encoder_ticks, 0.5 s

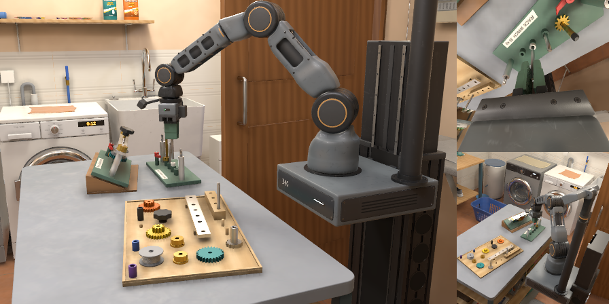R joints 44 34 90 0 57 -14, 425 -347 136, 0 1 -100, -50 -87 0, 7. Torso joints 537. Base. Camera 804 1060 439, -36 -90 -24, -93 38 0
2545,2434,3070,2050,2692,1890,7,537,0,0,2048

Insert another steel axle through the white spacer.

2543,2438,3076,2050,2681,1891,0,537,0,0,2048
